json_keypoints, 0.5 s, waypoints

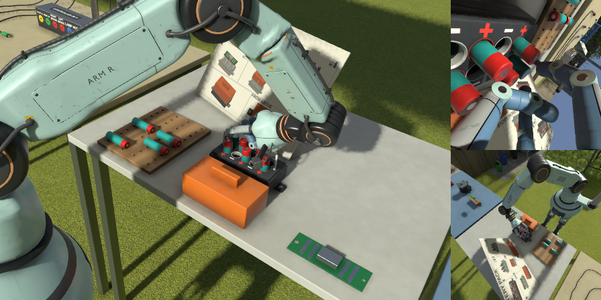R 493 -90 84, 9 82 -56, 8 55 83, 34, tips 0 28 103, 20 12 146, -21 11 147. Base. Camera -210 -535 662, 66 45 -60, 60 -80 6
{"arm": {"points": [481.3, -188.5, 150.8, 490.3, -104.7, 61.4, 494.8, -74.9, 105.9], "thumb": [0.0, 28.3, 102.7], "index": [20.0, 11.5, 146.3], "middle": [-20.7, 10.9, 146.5]}, "base": [0.0, 0.0, 0.000]}

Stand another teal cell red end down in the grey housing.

{"arm": {"points": [484.4, -159.2, 178.6, 484.3, -79.5, 85.0, 490.1, -47.6, 127.4], "index": [19.5, 11.5, 146.3], "middle": [-20.4, 10.9, 146.6]}, "base": [-0.2, -0.1, 0.000]}
